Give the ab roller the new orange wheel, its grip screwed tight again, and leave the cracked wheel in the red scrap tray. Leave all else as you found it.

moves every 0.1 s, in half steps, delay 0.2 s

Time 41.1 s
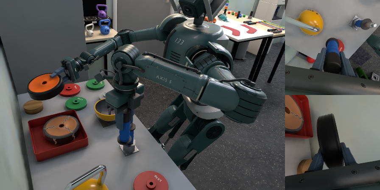C533 R406631472446519418488402485040e479611578 L491611382500600500565500576032e562570360

R599460453490480505500e514532502
R601470450493482505500e515538495
R601478450493484505500e515542486
R604486450492484503500e517550480
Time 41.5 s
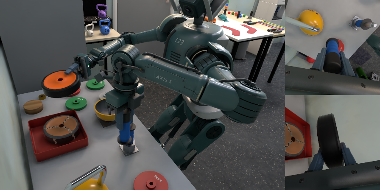C533 R427621462458513410493401489040e482616580 L491611382500600500565500576032e562570360

R606494451493484502500e521554476
R606500451495484503500e523556470
R604502453495484503500
R603504451493484502500
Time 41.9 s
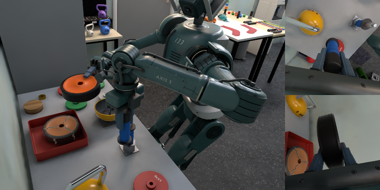C533 R450618451469508405496400493040e486626576 L491610382500600500565500576032e562570360

R603504451493486502500
R604506453496486502500e540562450
R606506454495486503500e550564445
R603504454495484503500e555560445
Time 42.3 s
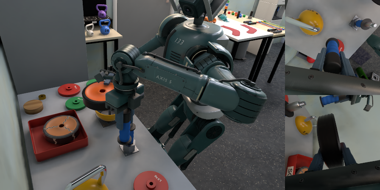C533 R472619441479504402498400496040e492638568 L491611382500600500565500576032e562570360

R596506456495486503500e563554446
R569516469496490502500e551538465
R541526483497494500500e537524487 L500500500
R517520493e520512499
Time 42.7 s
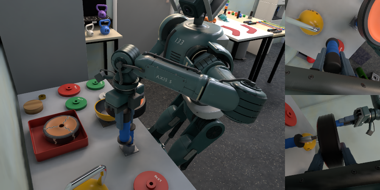C533 R493620432489501401500400499040e504651556 L491610382500600500565500576032e562570360

hold
R502500501497500500500
hold
R500498500
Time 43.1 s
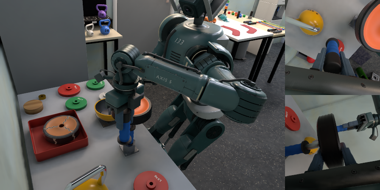C533 R497624430490501400500400499040e509654554 L491611382500600500565500576032e562570360

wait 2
R500500500
R498504499
R497508495
R497508495e505504497
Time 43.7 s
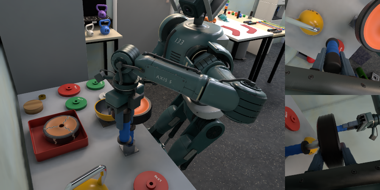C533 R497624430490500400500400500040e509655554 L491611382500600500565500576032e562570360

R497508497e508506497
R498510499e508504499
R500510500e509504502
R500508500e509504502
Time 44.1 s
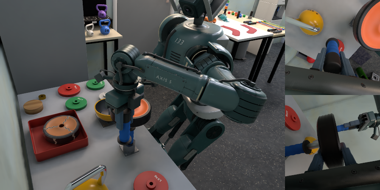C533 R496626429490500400500400500040e510655554 L491611382500600500565500576032e562570360

R500510500
R500510500
R500510500
R500508500
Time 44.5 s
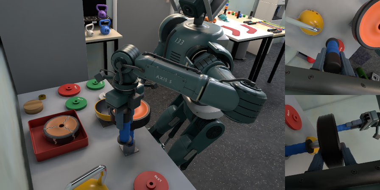C533 R496628429490500400500400500040e512656554 L491610382500600500565500576032e562570360

R502510501
R502510501
R500508500
R500504500
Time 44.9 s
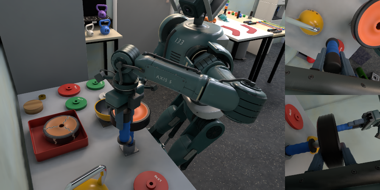C533 R496631429490500400500400500040e512656555 L491611382500600500565500576032e562570360

hold
hold
R500516500
R500534500
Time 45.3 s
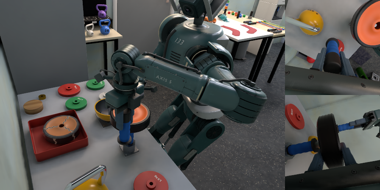C533 R496633429490500400500400500040e512656555 L491611382500600500565500576032e562570360

R499540502
R499536502498500499522
R500520500
hold
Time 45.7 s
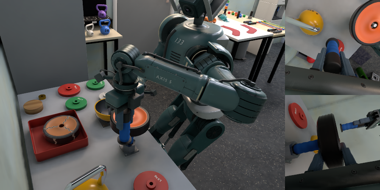C533 R496638429490500400500400500040e512656557 L491611382500600500565500576032e562570360

R500502500
hold
hold
hold
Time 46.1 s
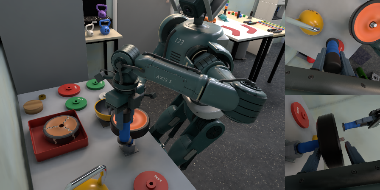C533 R496641429491499400500400501062e512656558 L491611382500600500565500576032e562570360

hold
hold
hold
hold
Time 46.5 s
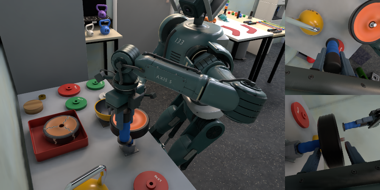C533 R496641429491499400500400501062e512656558 L491611382500600500565500576032e562570360

hold
hold
hold
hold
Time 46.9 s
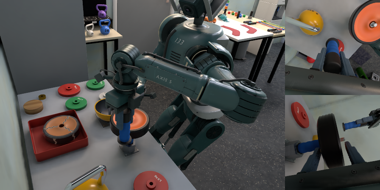C533 R496641429490499400500400501062e512656558 L491611382500600500565500576032e562570360

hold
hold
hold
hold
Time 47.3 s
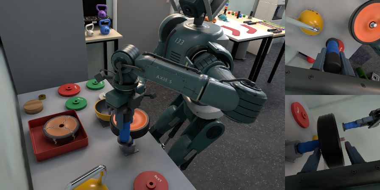C533 R496641429490499400500400501062e512656558 L491611382500600500565500576032e562570360

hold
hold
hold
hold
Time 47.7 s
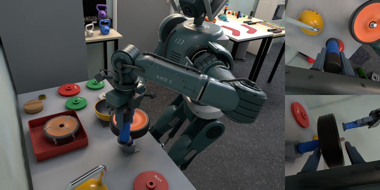C533 R496641429490499400500400501062e512656558 L491611382500600500565500576032e562570360

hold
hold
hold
R503500521 L502498523500512500500
R506500545 L504498548500522500500
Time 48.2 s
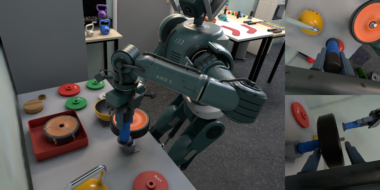C533 R496641429490499400500400501062e512656558 L491611382500600500565500576032e562570360

R509500566 L505496571500526500500
R510498577 L506496585500526500500
R509498582 L508496592501526498500
R509500579 L507496593501526498500
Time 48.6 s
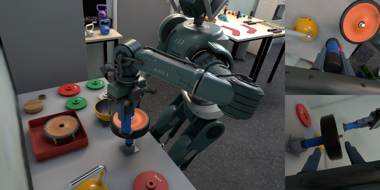C533 R497641440490500400500400500062e514655566 L492610393500600500577500564032e559568360

R509500560 L507502590500524500500
R506498542 L508510583500524500500e459464523
R503498521 L506512566503526500500e472470518
R500500506 L503512545503524500500
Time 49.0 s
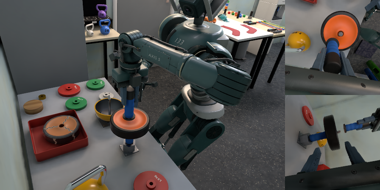C533 R499641455490499400500400501062e515648583 L493610413500600499587500548032e551561364

L502508523500514500500
L500502506500506500500
hold
hold
